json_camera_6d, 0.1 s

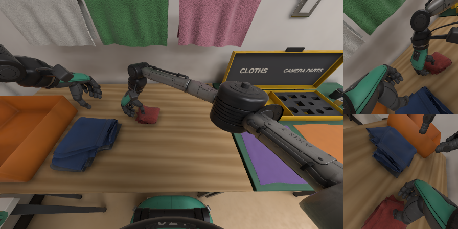R -169 -6 562, 24 62 75, -97 18 16, 38, tips 15 20 124, 21 73 125, 4 73 125, -13 74 121, -28 76 109. L -293 -53 426, 0 64 77, -17 76 -63, 42, tips 15 -18 124, 21 -75 125, 4 -75 125, -12 -76 122, -28 -78 109. Base. Head 0 41. Camera 465, 0 -64 -77
{"right": {"position": [-0.169, -0.006, 0.562], "rotation": [0.032, 0.764, -0.644, -0.970, 0.179, 0.164], "gripper": 0.038, "thumb": [0.015, 0.020, 0.124], "index": [0.021, 0.073, 0.125], "middle": [0.004, 0.073, 0.125], "ring": [-0.013, 0.074, 0.121], "little": [-0.028, 0.076, 0.109]}, "left": {"position": [-0.293, -0.053, 0.426], "rotation": [0.985, 0.135, -0.106, -0.172, 0.759, -0.628], "gripper": 0.042, "thumb": [0.015, -0.018, 0.124], "index": [0.021, -0.075, 0.125], "middle": [0.004, -0.075, 0.125], "ring": [-0.012, -0.076, 0.122], "little": [-0.028, -0.078, 0.109]}, "base": [0.000, 0.000, 0.000], "head": [-0.001, 0.721]}

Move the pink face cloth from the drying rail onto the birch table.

{"right": {"position": [-0.178, -0.007, 0.562], "rotation": [0.032, 0.765, -0.644, -0.978, 0.157, 0.138], "gripper": 0.038, "thumb": [0.015, 0.020, 0.124], "index": [0.021, 0.074, 0.125], "middle": [0.004, 0.073, 0.125], "ring": [-0.013, 0.073, 0.121], "little": [-0.027, 0.076, 0.109]}, "left": {"position": [-0.293, -0.053, 0.426], "rotation": [0.985, 0.136, -0.106, -0.172, 0.759, -0.628], "gripper": 0.042, "thumb": [0.015, -0.018, 0.124], "index": [0.021, -0.076, 0.126], "middle": [0.004, -0.075, 0.125], "ring": [-0.012, -0.076, 0.122], "little": [-0.028, -0.078, 0.109]}, "base": [0.000, 0.000, 0.000], "head": [-0.002, 0.722]}
